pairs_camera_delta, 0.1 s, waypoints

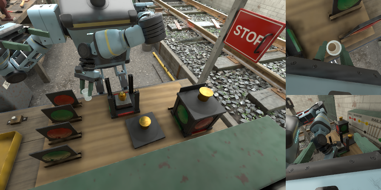R -389 -201 475, 98 15 11, -3 70 -71, 110. L -293 -12 668, -20 93 32, -94 -27 20, 35. Base. Camera 578, 3 -68 -73

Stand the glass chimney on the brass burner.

R: position x=+0 y=+0 z=+0 | L: position x=+2 y=-18 z=-20 rotation rx=+0.5 ry=+0.0 rz=+0.3 grip=-3 | base forward=+0 left=+0 turn_left=+0.0
